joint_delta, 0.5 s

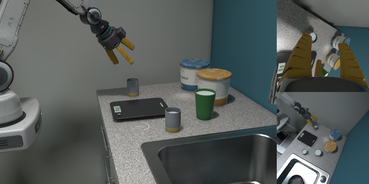R joints -25 21 112 7 77, 536 222 175, 58 27 -77, 58 52 63, 81. Torso joints 528. Camera 330 -1017 477, 19 92 -34, 98 -21 -3

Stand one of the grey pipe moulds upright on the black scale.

R498543494483630499
